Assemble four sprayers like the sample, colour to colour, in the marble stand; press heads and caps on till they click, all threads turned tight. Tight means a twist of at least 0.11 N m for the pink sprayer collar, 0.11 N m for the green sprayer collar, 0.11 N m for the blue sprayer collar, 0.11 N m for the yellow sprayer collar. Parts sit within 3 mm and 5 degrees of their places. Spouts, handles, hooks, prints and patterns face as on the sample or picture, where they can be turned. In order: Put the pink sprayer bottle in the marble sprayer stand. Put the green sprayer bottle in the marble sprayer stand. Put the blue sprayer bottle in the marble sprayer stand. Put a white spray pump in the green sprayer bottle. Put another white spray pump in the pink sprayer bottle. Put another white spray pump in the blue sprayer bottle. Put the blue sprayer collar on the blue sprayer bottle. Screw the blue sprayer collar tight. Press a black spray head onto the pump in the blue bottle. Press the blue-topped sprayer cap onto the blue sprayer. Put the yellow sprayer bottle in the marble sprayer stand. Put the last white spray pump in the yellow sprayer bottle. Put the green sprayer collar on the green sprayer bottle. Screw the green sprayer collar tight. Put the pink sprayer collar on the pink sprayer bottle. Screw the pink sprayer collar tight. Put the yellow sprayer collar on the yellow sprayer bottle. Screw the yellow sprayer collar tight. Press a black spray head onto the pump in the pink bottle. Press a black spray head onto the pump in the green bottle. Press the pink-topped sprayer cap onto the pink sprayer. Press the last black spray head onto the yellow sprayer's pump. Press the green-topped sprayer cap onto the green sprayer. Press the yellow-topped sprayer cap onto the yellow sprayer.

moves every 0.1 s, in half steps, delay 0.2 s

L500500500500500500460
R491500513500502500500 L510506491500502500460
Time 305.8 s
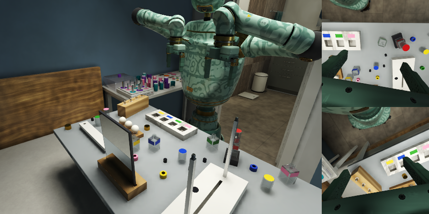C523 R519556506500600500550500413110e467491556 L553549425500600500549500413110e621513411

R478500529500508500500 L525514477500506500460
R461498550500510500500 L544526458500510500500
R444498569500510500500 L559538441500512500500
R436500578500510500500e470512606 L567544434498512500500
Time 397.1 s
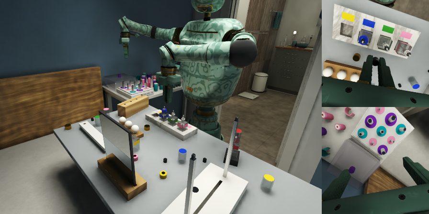C523 R438556599500600500509500400110e486517652 L508584456501600499574499433013e565520410

L495520518502484500500
L500512504
hold
hold
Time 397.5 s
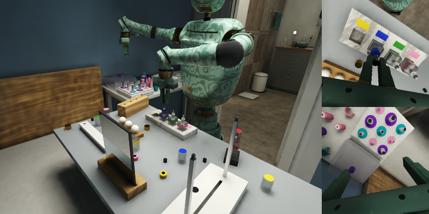C523 R438556599500600500509500400110e486517652 L506589464501600500586499449013e556521414

L500498500
hold
L500502498
L500510498
L500514498
L500512498
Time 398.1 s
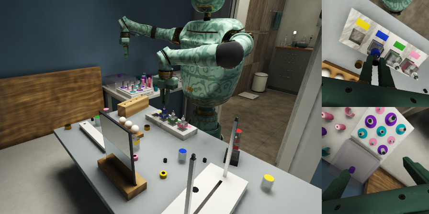C523 R438556599500600500509500400110e486517652 L506589464500600500586500448013e556522414

L500508500
L500506500
L502506500
L502508500
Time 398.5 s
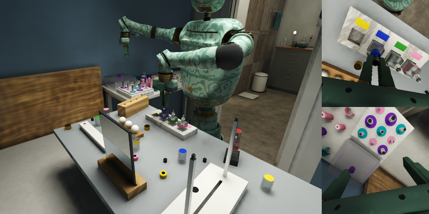C523 R438556599500600500509500400110e486517652 L506592464500600500586500448013e556524414

L500508500
hold
hold
hold
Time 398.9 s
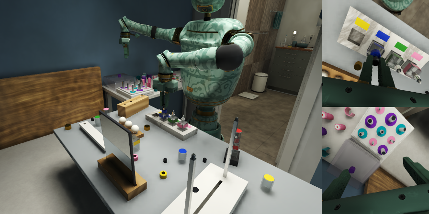C523 R438556599500600500509500400110e486517652 L506592464500600500586500448013e556524414

L500510500
L502516500
L502518498
L502520498
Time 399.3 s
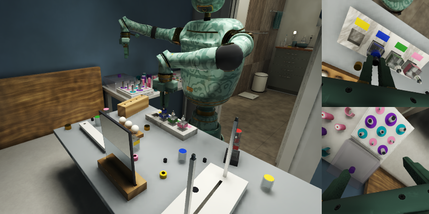C523 R438556599500600500509500400110e486517652 L506593464500600500586500448013e556524414

hold
hold
L500508500
L500502500
L502500500
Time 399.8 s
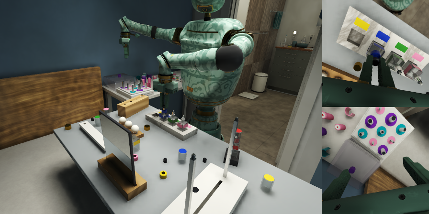C523 R438556599500600500509500400110e486517652 L506594464500600500586500448013e556525414

hold
hold
L500502500500502500515
hold
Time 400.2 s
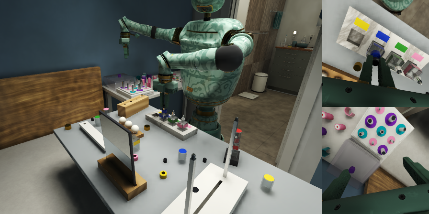C523 R438556599500600500509500400110e486517652 L506593464500600500586500448013e556525414

L500500500
hold
L500494500
L502474500
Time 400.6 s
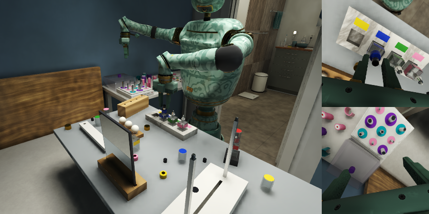C523 R438556599500600500509500400110e486517652 L506594464500600500585500448028e556525414

L502456496
L505460484
L508472468
L515484435500502500500
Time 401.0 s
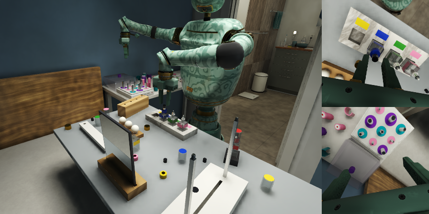C523 R438556599500600500509500400110e486517652 L506589463500600500585500448028e557521414

L521490405500504500500
L526498392500504500500
L526506392500504500500
L524510393
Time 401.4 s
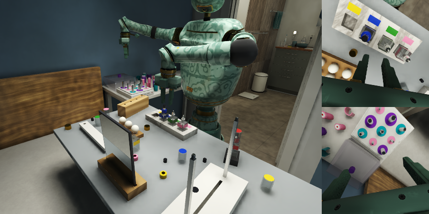C523 R438556599500600500509500400110e486517652 L509584447500600500584500446028e572520408

L524512393498504498500
L526516392
L524520393498502500500
L524524395498504500500
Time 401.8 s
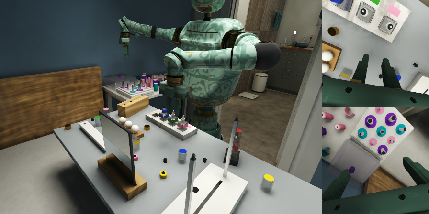C523 R438556599500600500509500400110e486517652 L515587423501600500583500444028e586522406

L523528399
L519534415500504500500
L515536437
L506530468498502502500
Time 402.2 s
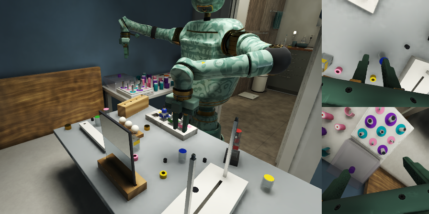C523 R438556599500600500509500400110e486517652 L520592402501600500581500442028e591524406

L502520492
L500510500
hold
hold
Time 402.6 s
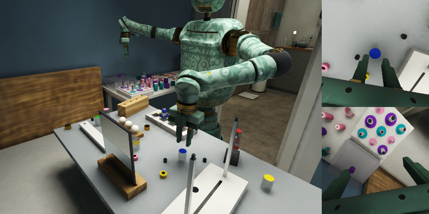C523 R438556599500600500509500400110e486517652 L522599394500600500580500441028e591527406

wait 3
L500498502
hold
L500500502
hold
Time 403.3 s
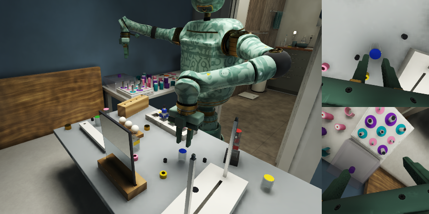C523 R438556599500600500509500400110e486517652 L522599394500600500580500441028e591527406

hold
L500520500500500500523
L500542500
L502550500
L502548500
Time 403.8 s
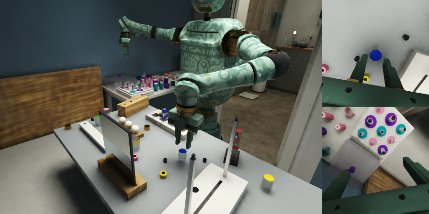C523 R438556599500600500509500400110e486517652 L522602394500600500580500441048e591528406

L500536500
L500522500
hold
hold
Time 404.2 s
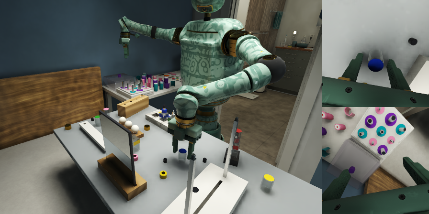C523 R438556599500600500509500400110e486517652 L522612394500600500580500441051e589532407

hold
L500500502500500500460
L500500502500500500460
L502500500500500500460
L502498500500500500490
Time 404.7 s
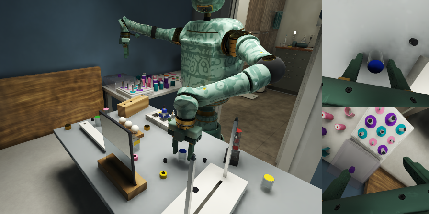C523 R438556599500600500509500400110e486517652 L522612394500600500580500441033e589533407

L500488500500500500490
L500468500500500500490
L499454510
L494450530500504500500
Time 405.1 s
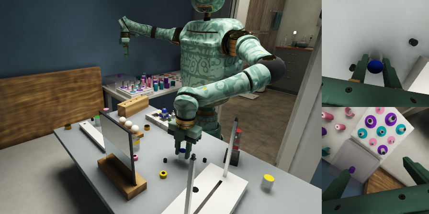C523 R438556599500600500509500400110e486517652 L522611394500600500580500441030e589532407

L489452551
L484452571500504498500
L480454583502506498500
L479458587502506500500e476478499
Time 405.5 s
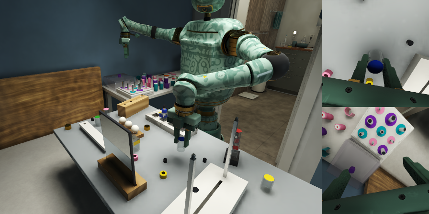C523 R438556599500600500509500400110e486517652 L520601400500600499579500439030e590528406

L477460591502506500500
L479462591500506500500
L479464591500506500500
L477466593
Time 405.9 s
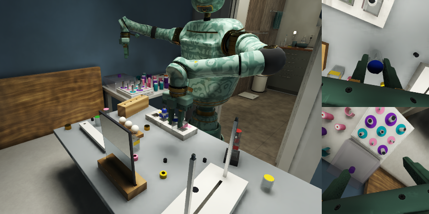C523 R438556599500600500509500400110e486517652 L515591419500600500577500436030e585524406

L477468593502504500500
L477470593502506500500
L477476593502506500500
L477482593502506500500
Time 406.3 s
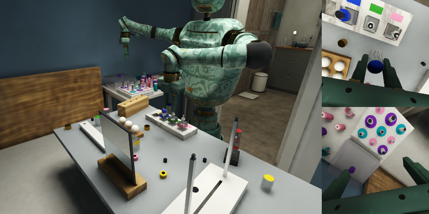C523 R438556599500600500509500400110e486517652 L510584439500600499574500433030e574520408

L482492577500506500500
L489504551500504500500
L495512524
L500514508502502500500
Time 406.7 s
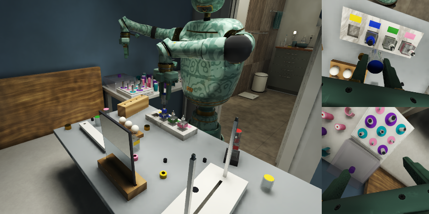C523 R438556599500600500509500400110e486517652 L505580459500600499571499430030e560517413

L500510500
hold
hold
hold
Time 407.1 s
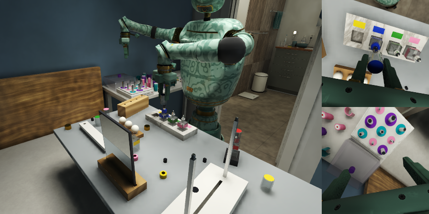C523 R438556599500600500509500400110e486517652 L504583462501600500570500429030e557518414

hold
hold
L502500500
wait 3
L506504508
L511510513
L507520510
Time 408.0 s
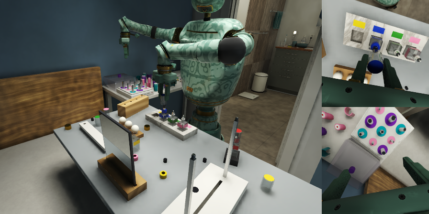C523 R438556599500600500509500400110e486517652 L504583462501600500570500429030e557518414

L502528502
L500528500
L502522500
L502514500
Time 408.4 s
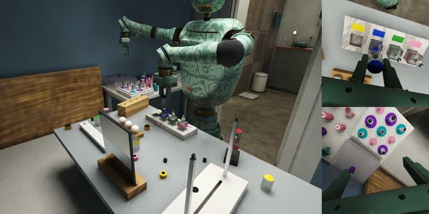C523 R438556599500600500509500400110e486517652 L506587464501600500570499429030e557521414

L500510500
L500508500
hold
L502508500
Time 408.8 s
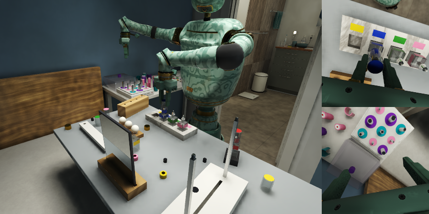C523 R438556599500600500509500400110e486517652 L506591464501600500570500429030e557523414

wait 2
L502504500
L502500500500500500500
L500496500
hold
